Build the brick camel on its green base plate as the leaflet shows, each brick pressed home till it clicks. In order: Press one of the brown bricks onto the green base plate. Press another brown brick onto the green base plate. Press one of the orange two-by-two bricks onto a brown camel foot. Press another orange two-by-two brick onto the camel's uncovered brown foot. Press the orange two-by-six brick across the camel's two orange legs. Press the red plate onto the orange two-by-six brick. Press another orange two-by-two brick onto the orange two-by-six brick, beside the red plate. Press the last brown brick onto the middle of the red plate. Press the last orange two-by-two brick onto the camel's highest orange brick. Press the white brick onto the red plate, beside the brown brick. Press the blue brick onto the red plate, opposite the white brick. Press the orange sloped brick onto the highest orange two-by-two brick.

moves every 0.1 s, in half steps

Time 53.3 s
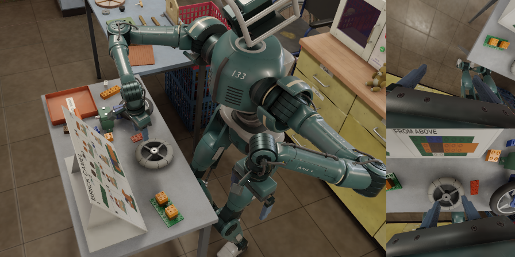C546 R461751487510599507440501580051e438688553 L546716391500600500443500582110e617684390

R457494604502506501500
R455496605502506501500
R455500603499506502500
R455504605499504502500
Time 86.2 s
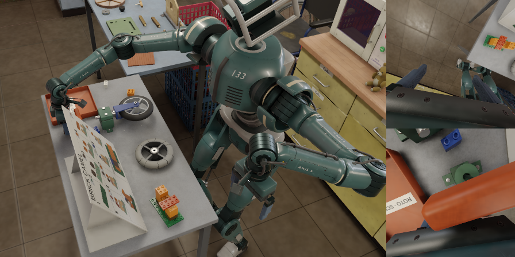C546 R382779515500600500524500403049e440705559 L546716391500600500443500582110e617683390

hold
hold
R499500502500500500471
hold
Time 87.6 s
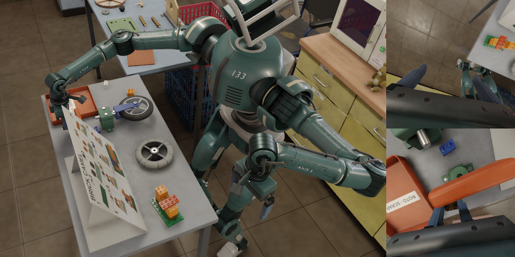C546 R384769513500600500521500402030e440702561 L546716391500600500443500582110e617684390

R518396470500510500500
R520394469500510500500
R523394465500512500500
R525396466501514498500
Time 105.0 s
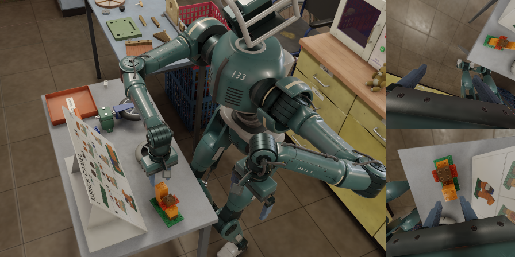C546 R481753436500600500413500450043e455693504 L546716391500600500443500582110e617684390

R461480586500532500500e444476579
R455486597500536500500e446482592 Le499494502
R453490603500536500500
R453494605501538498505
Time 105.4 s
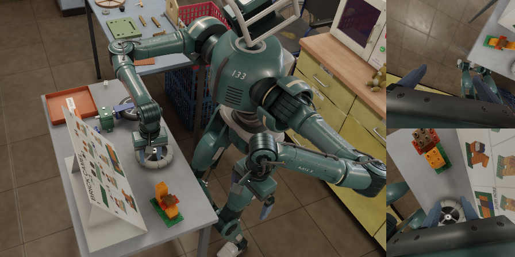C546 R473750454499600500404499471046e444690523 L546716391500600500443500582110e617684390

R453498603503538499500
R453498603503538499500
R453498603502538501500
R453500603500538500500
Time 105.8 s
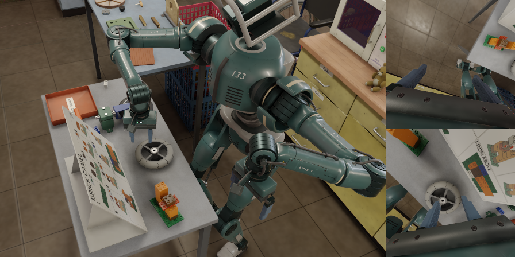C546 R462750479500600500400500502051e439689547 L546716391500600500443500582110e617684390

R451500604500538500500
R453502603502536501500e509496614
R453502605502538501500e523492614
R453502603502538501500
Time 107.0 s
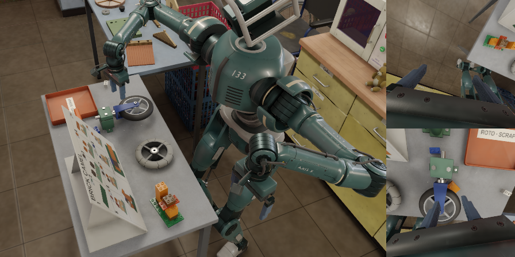C546 R432753545500600499435501576051e464690610 L546716391500600500443500582110e617684390

R454520601502536501500
R454524601502536501500
R455528599502536501500
R455532599500536500500
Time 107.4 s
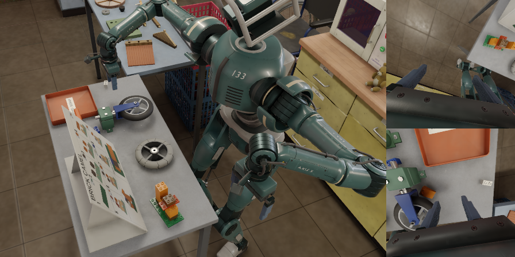C546 R422759566500600500457500590051e474689618 L546716391500600500443500582110e617684390

R455538597500534500500e523504513
R458542596502534501500e514506509 Le499506497
R460542588502532501500
R462540580499530502500
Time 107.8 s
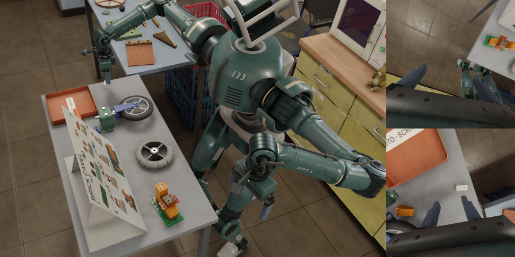C546 R413767586501600500481500598051e477690619 L546716391500600500443500582110e617684390

R473536559499522502500
R485526533502512501500
R494512513502504501500
hold
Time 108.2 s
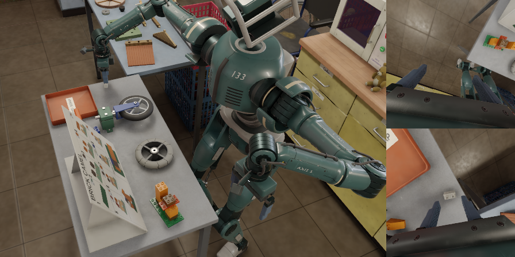C546 R410772592500600500489500599051e475690619 L546716391500600500443500582110e617684390

hold
R500500500
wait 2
R501518498500504500500
R501534498500506500500
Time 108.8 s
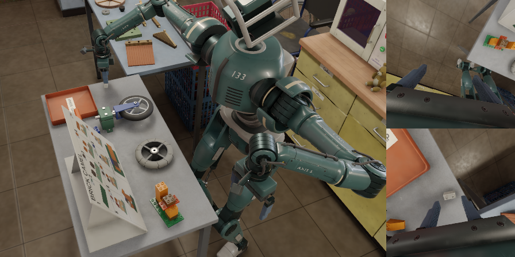C546 R410773592500600500490500599051e475690619 L546716391500600500443500582110e617684390

R503538499500506500500
R501532498
R500520500
hold
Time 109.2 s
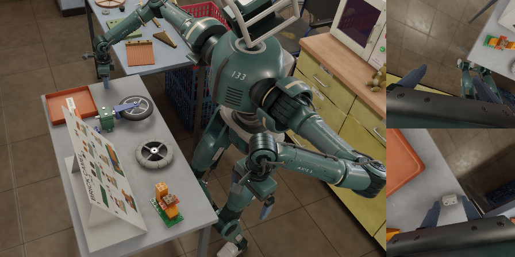C546 R411780592500600500492500600051e473691617 L546716391500600500443500582110e617684390

hold
R501500498500500500469
hold
hold
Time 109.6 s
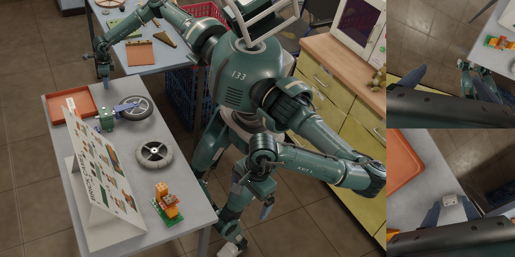C546 R411780592500600500493500600051e473691617 L546716391500600500443500582110e617684390

hold
hold
hold
hold
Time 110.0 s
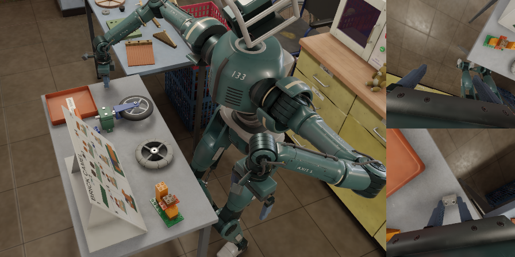C546 R411780592500600500493500600030e473691617 L546716391500600500443500582110e617684390

hold
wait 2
R504486495500498500500
R510470482
R524458457500496500500
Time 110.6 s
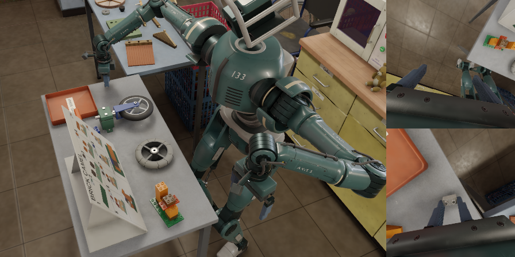C546 R411777590500600500492500600030e474690618 L546716391500600500443500582110e617684390

R538456432500494500500
R547456416500492500500
R551456411500492500500
R552458407498492499500
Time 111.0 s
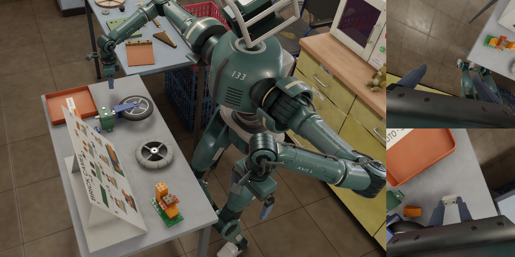C546 R419769576499600500487499599030e476689619 L546716391500600500443500582110e617684390

R550462407498490499500
R551464405499490497500
R553466405501490498500
R553468405500488500500
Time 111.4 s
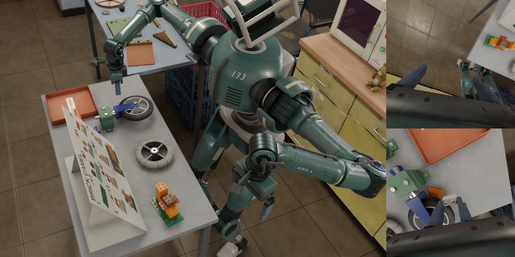C546 R432760554500600500479500598030e471690616 L546716391500600500443500582110e617684390

R553470403498486499500e451502462
R553474403498484499500e444494451 Le501494503
R553476403498484499500e437494441
R553478403500484500500e433496431
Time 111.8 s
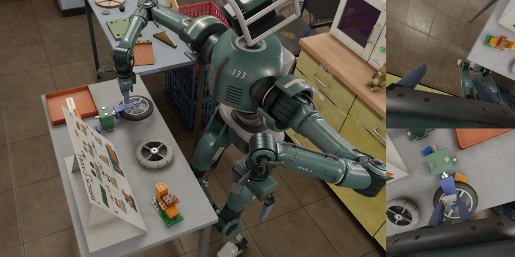C546 R443754533499600500469500595030e460690606 L546716391500600500443500582110e617684390

R555482404501484498500e435496419
R555484404499484497500
R556486402498484499500
R556488402498486499500
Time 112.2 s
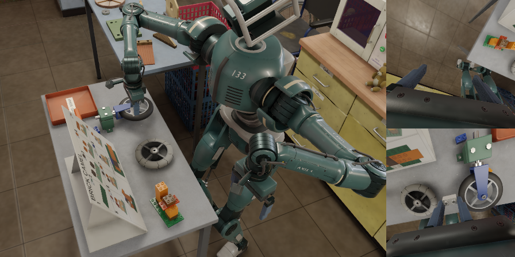C546 R454750513500600500458499591030e447689587 L546716391500600500443500582110e617684390

R556490402498486499500e459494383
R558492403498488499500e466494380
R559494405498492499500e479494378
R561498404
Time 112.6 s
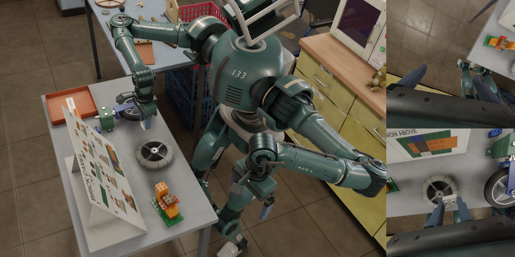C546 R467748492500600500450500587030e439688562 L546716391500600500443500582110e617684390

R559500403500498500500
R559500403
R559502403
R559504403
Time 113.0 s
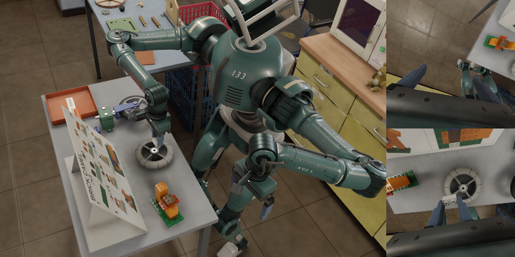C546 R479748472499600501449499586030e440689535 L546716391500600500443500582110e617684390

R558506403
R554510402
R551514398499500497500e548508406
R544518399498498499500e555510412
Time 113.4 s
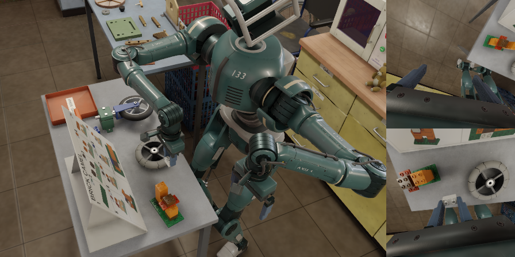C546 R491750450500600501449499586030e449690513 L546716391500600500443500582110e617684390

R536522398498496499500e562514415
R528530402498494499500e563516425
R519534412498492499500e562520436
R509530438497492501500
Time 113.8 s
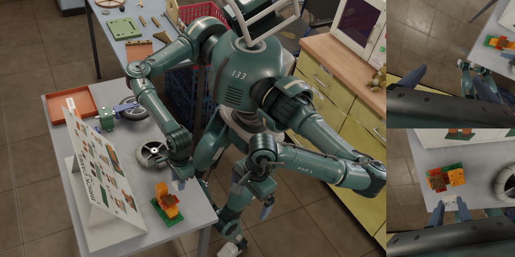C546 R497756430501600501446500584030e463694496 L546716391500600500443500582110e617684390

R502526467
R498516487
R497506495500498500500
hold
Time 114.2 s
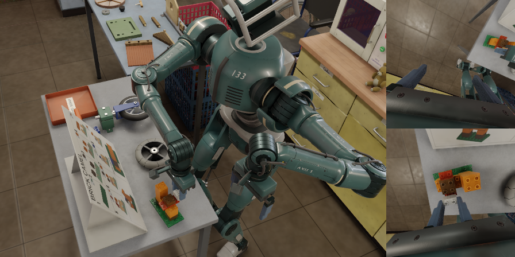C546 R498760425500600500444500583030e467696493 L546716391500600500443500582110e617684390

hold
hold
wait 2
R494500500
R488500498
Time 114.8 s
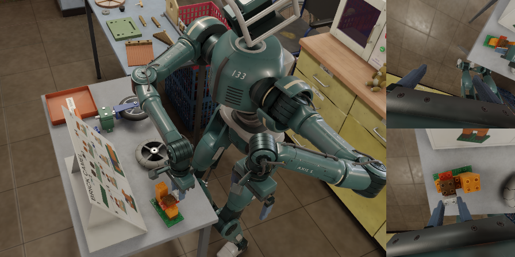C546 R497760425500600500444500583030e466696493 L546716391500600500443500582110e617684390

R490502497
R497504497
R499506497
R498506499
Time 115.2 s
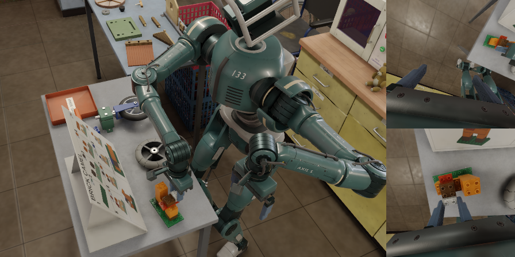C546 R496760425500600500444500583030e467696493 L546716391500600500443500582110e617684390

R500506500
R500508500
R500510500
R499510502
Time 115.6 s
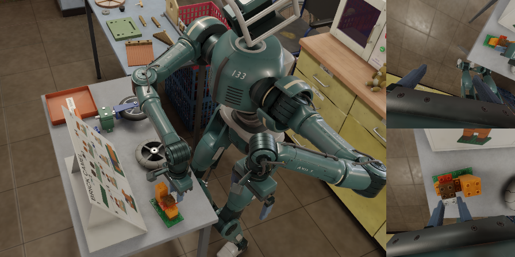C546 R496762425500600500444500583030e467697493 L546716391500600500443500582110e617684390

R499514502
R499518502
R499516502502500501500
hold
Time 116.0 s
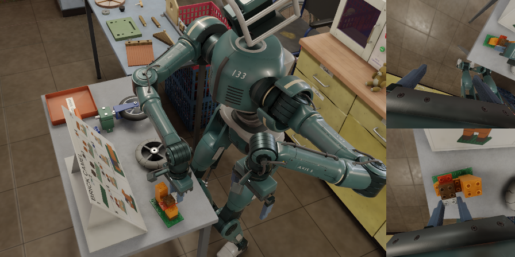C546 R496762425499600500444499583030e467697493 L546716391500600500443500582110e617684390

hold
R499508502
R500502500498500499513
hold
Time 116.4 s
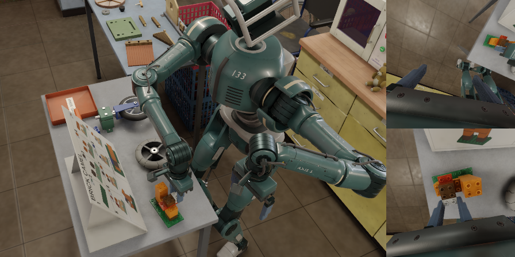C546 R496762425499600499444500583034e467697493 L546716391500600500443500582110e617684390

hold
hold
hold
hold
R499482502
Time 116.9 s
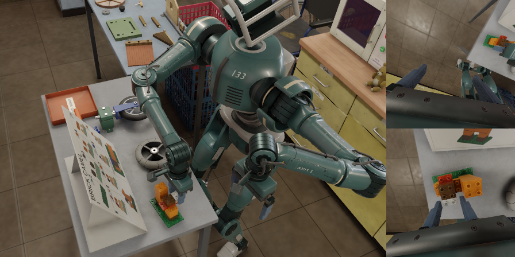C546 R496762425499600499444500583043e467697493 L546716391500600500443500582110e617684390

R495466509
R486456531503502499500
R476456557503502497500
R463460579501500496500
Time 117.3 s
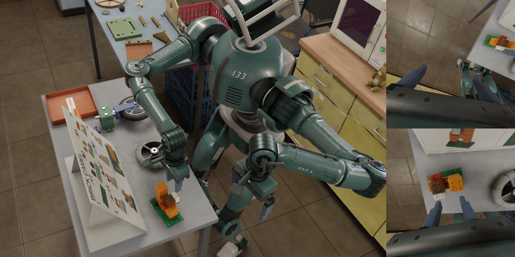C546 R492753433501600500445500583043e461693498 L546716391500600500443500582110e617684390

R453466590504500495503
R446474592
R440484590503498497500
R435492589503498497500
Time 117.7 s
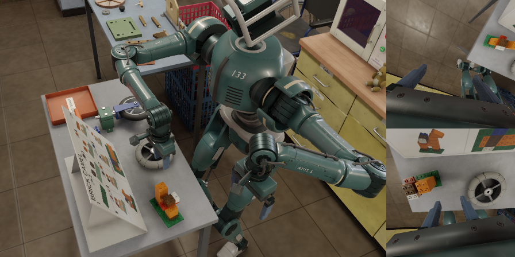C546 R481748452503600502444500583046e447690516 L546716391500600500443500582110e617684390

R427496586503498497500
R424498581
R423502579
R421504578503500499500
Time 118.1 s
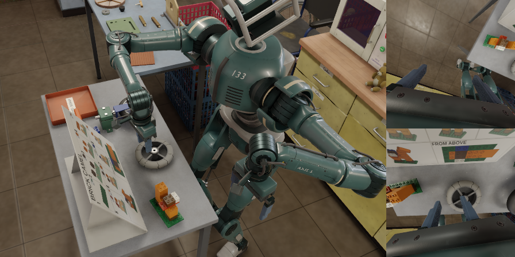C546 R465748470505600502444501583046e440690538 L546716391500600500443500582110e617684390

R420506576503502499500
R420508574502504501500
R417510572502506501500
R417512571502506501500
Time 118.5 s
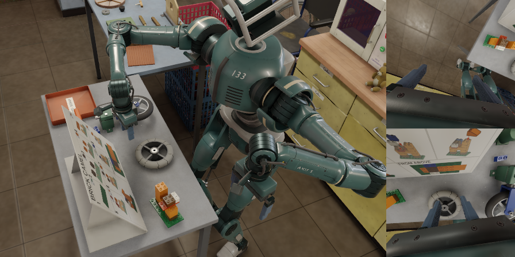C546 R450750484505600503446500584046e439690557 L546716391500600500443500582110e617684390

R415516572502506501500
R417520571500504500500
R416522568500504500500e511498558
R418526567501504503500
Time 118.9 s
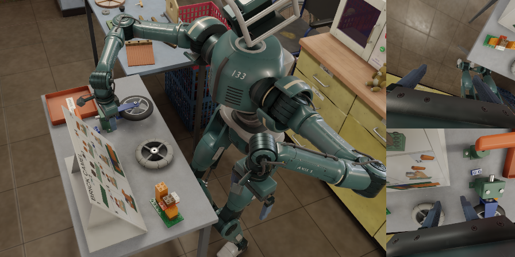C546 R432754499506600503449501586046e441691571 L546716391500600500443500582110e617684390

R418528567501506503500
R424532562
R432532556
R452528540499502502500
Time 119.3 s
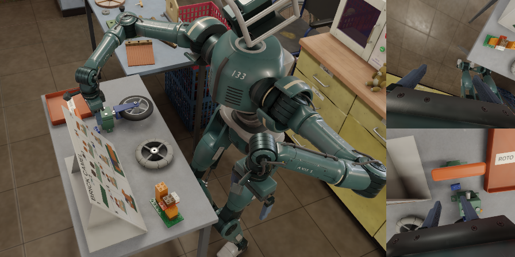C546 R414761513505600503451500587046e443693578 L546716391500600500443500582110e617684390

R472522523
R489510509
R497504503
hold
hold
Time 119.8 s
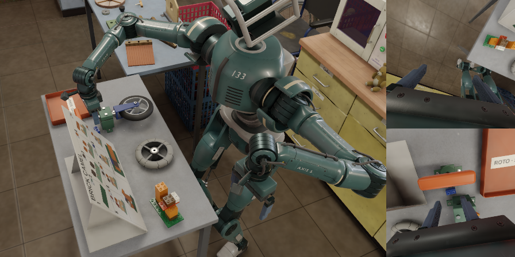C546 R412763515505600502452500588046e443694580 L546716391500600500443500582110e617684390

hold
R489504495500498500500
R479510493
R485518495500498500500
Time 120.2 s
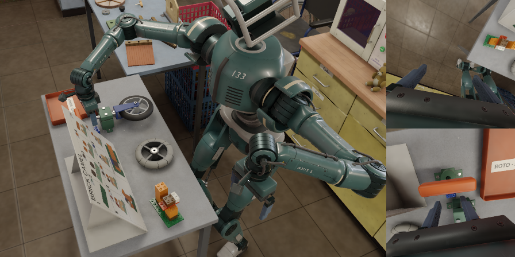C546 R410764514504600502451500587046e443694578 L546716391500600500443500582110e617684390

R496526499
R502538501
R502550501
R502552501
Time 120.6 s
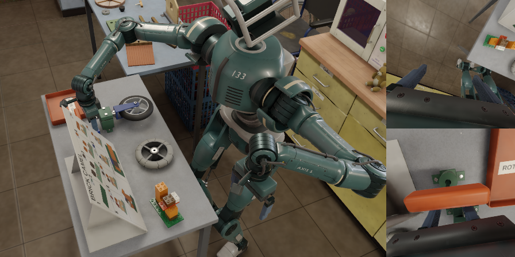C546 R410773514504600502451500587046e443697576 L546716391500600500443500582110e617684390

R504548501
R504534501
R501522503
hold
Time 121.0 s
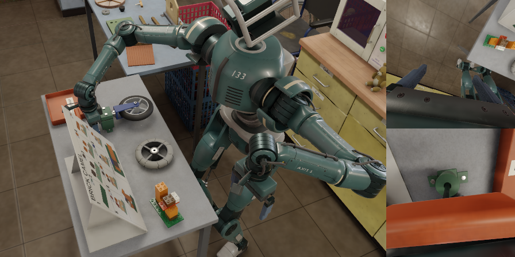C546 R410779515504600502451500587046e443700575 L546716391500600500443500582110e617684390

R500504500
hold
R500500500500500500474
hold
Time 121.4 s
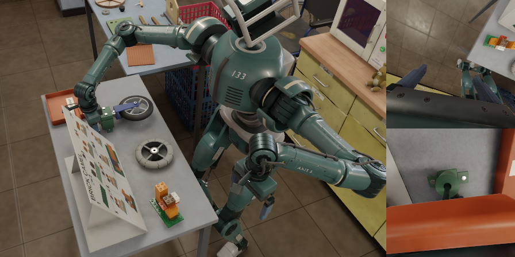C546 R410780515504600502451500587035e443701575 L546716391500600500443500582110e617684390

hold
hold
hold
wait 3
R501482498
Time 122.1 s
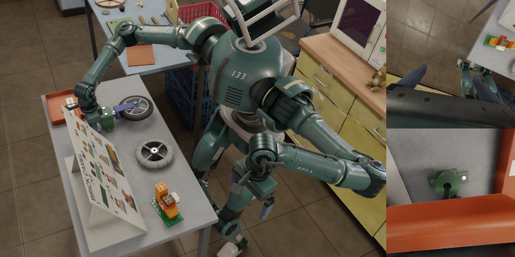C546 R410780515504600502451500587030e443701575 L546716391500600500443500582110e617684390

R499460496
R500430492
R509410486e498464506
R525402474e496460499
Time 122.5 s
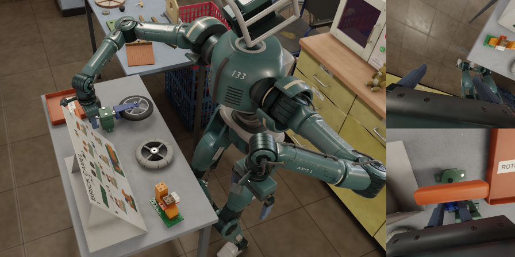C546 R411767513504600502451500587030e443696577 L546716391500600500443500582110e617684390

R544406461501498498500e495466490
R560424448e492474479
R570442436500498500500
R575458427500498500500
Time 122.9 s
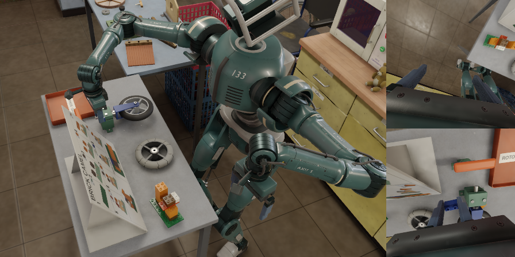C546 R422750503504600503450500586030e441690573 L546716391500600500443500582110e617684390

R577468421500498500500
R576478419501498498500
R575482412
R572484409498498499500e495488415
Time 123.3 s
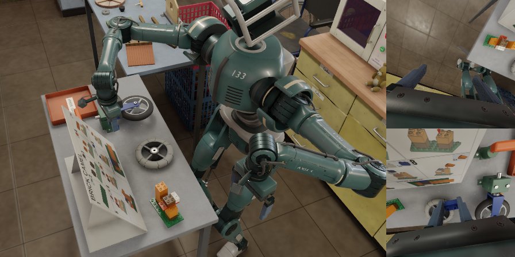C546 R438744485505600503448500586030e439688558 L546716391500600500443500582110e617684390

R568488408
R563492406500498500500
R559496403500496500500
R558500401
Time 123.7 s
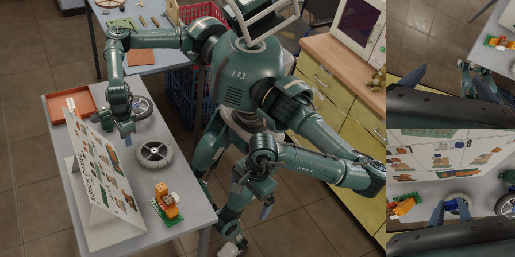C546 R452742465504600503447499585030e440686538 L546716391500600500443500582110e617684390

R556502400498498499500
R554504400
R552506399498498499500
R553510397
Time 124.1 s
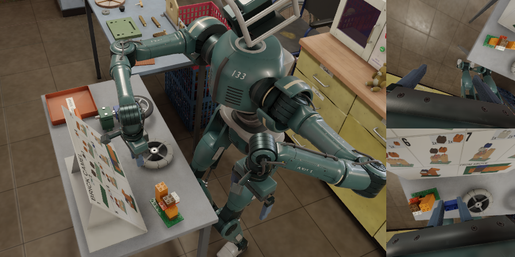C546 R464743444505600503445500584030e448687516 L546716391500600500443500582110e617684390

R554514400
R556522402499498502500
R555532410
R550550426
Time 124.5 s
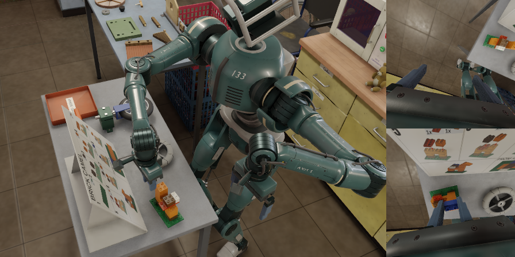C546 R474746425504600504445500583030e463690495 L546716391500600500443500582110e617684390

R540562445
R526556470498498499500
R511540491
R502520501
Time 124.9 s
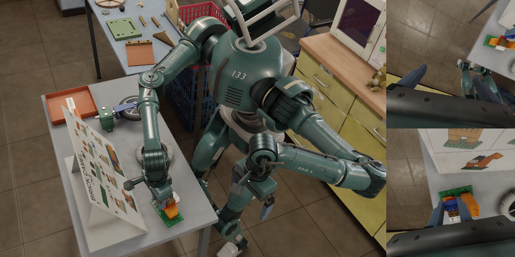C546 R482758415504600503444500583030e473696488 L546716391500600500443500582110e617684390

R500508500
hold
hold
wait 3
R503500503
